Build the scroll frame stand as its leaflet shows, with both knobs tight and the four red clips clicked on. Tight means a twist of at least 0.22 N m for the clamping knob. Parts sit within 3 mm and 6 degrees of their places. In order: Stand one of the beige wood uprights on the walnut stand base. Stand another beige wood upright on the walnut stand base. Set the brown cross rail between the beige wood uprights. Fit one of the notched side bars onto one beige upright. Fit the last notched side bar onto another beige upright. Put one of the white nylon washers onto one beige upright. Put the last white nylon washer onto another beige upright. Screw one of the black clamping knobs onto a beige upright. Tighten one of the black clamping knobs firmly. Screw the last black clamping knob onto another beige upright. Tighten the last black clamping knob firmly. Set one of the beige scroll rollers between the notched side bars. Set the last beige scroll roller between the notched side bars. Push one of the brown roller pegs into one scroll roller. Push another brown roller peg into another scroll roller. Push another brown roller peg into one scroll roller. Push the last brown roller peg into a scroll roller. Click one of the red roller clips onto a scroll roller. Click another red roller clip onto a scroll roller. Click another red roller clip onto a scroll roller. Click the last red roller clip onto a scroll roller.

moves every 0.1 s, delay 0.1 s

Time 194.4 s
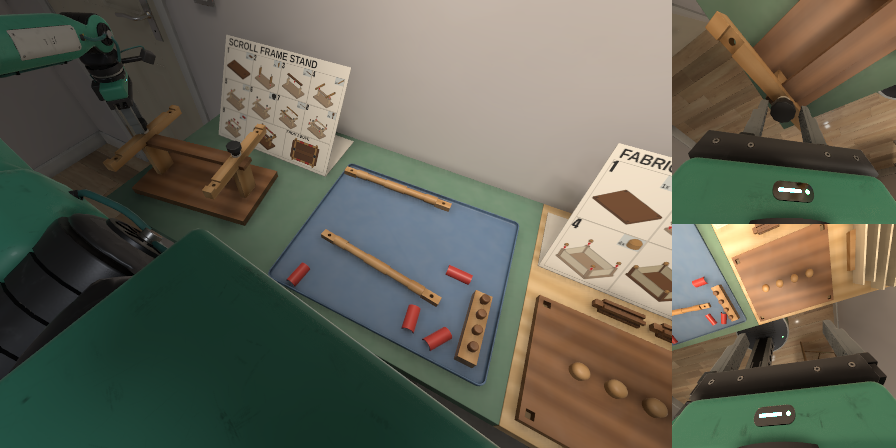C553 R625567262499600500580501440110e649533174 L374617417500600500547500412046e373538327 E537553

L501498498500447500460
L501498498500467500460
L500499499500488500460
L500499499500498500490
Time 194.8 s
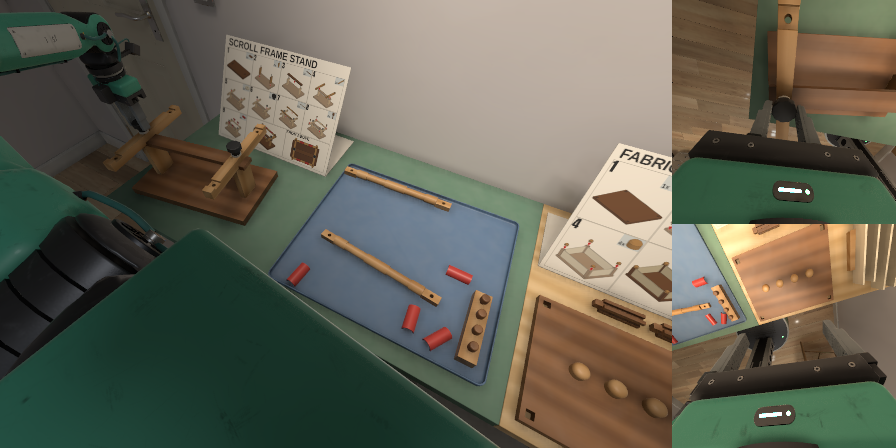C553 R625567262499600500580501440110e649533174 L374617417500600500590500456034e373536328 E537553

L500498498500501500490
L500498498500501500490
hold
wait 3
L500498499500512500500
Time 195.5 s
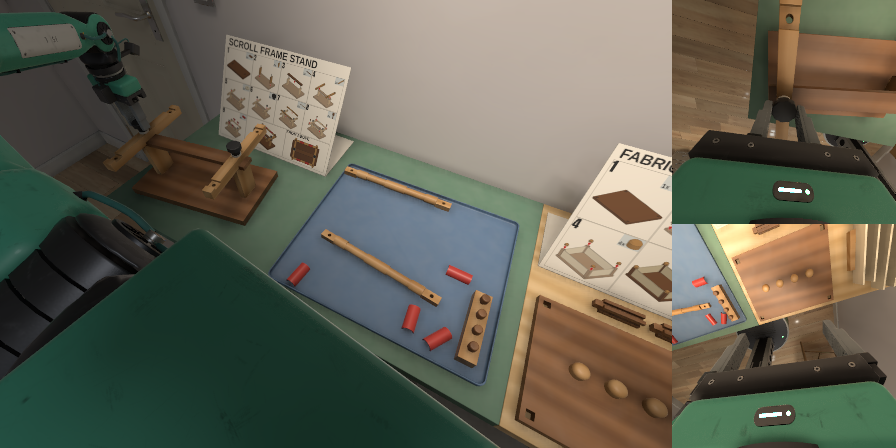C553 R625567262499600500580501440110e649533174 L374617417500600499590500456034e374537328 E537553

L500498499501525500500
L500499498501536500500
L500499498501543500500
L500499499500547500500
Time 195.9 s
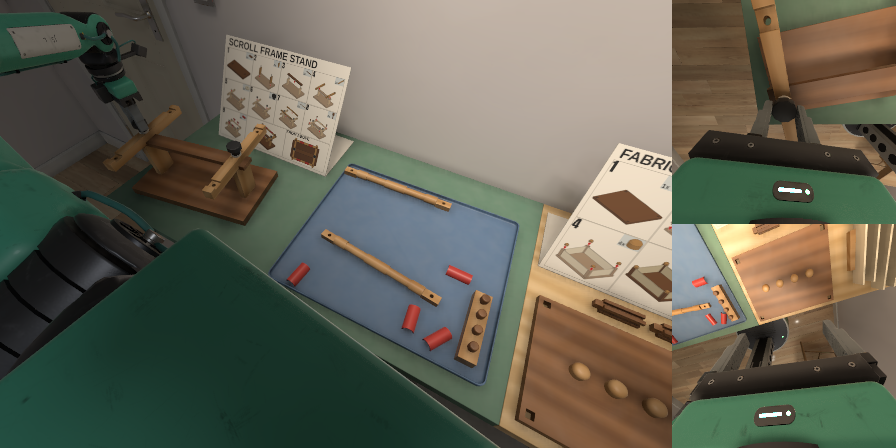C553 R625567262499600500580501440110e649533174 L374617417500600500570500429034e373537327 E537553

L501499499500547500500
L501499499500547500500
L501499498501548500500e498503498
L501499498501548500500
